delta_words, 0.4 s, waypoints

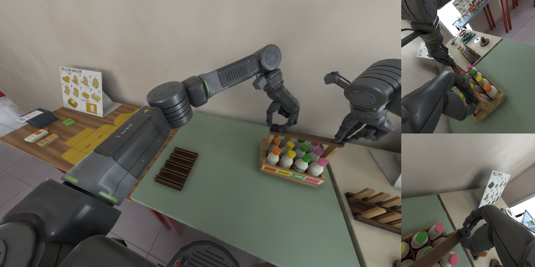R 453 318 301, 0 100 0, 98 0 20, 21, tips 15 28 125, 24 65 125, 6 65 125, -9 41 60, -21 40 54. L 265 317 369, 0 100 -1, -86 0 51, 22, tips 16 -28 124, 24 -64 126, 6 -65 125, -10 -42 59, -21 -41 54. Base. Camera 515, -2 69 72, 100 2 0

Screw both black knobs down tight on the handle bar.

R up 1 ccw 31 open 4t500498500i500503500m500503500r500500501l500500500 L up 1 near 1 tipaway 1 ccw 31 open 5t500503501i500497500m500497501r500500501l501501501
